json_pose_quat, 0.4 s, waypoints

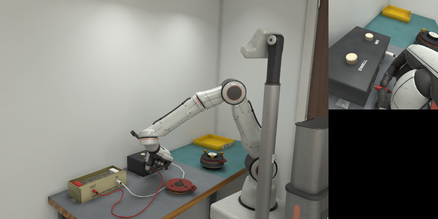R 520 257 887, 37 5 -93, 14 -99 0, 0, tips 24 51 156, 26 77 158, 9 64 89, -14 62 79, -31 60 72. Camera -605 1065 1489, 77 -60 -20, -62 -79 1
{"arm": {"position": [0.520, 0.257, 0.887], "rotation": [0.012, -0.979, -0.071, -0.190], "gripper": 0.000, "thumb": [0.024, 0.051, 0.156], "index": [0.026, 0.077, 0.158], "middle": [0.009, 0.064, 0.089], "ring": [-0.014, 0.062, 0.079], "little": [-0.031, 0.060, 0.072]}}

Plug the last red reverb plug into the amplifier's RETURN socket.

{"arm": {"position": [0.528, 0.259, 0.886], "rotation": [0.010, -0.979, -0.066, -0.190], "gripper": 0.001, "thumb": [0.030, 0.082, 0.136], "index": [0.033, 0.048, 0.136]}}
